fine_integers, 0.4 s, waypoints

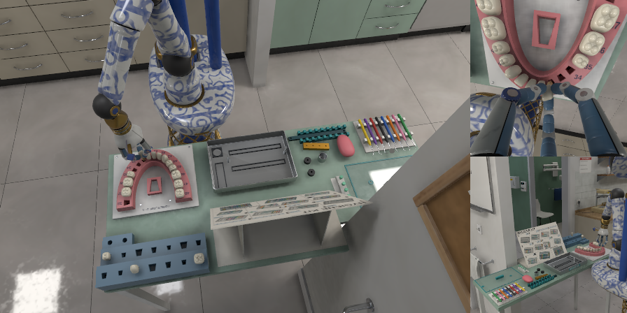R 333 -184 89, 6 11 -99, -41 -90 -12, 11, tips 0 -13 146, 11 7 145, -13 7 146. Base. Camera 936 14 1030, -48 11 -87, 21 98 0
33321,-18371,8885,-29547,6397,-516,1064,0,-1257,14588,1076,657,14549,-1282,734,14567,0,0,0

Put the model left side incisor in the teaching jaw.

33359,-18388,7868,-29543,6390,-551,0,0,-285,14102,-87,296,13949,36,-151,13719,22,14,1
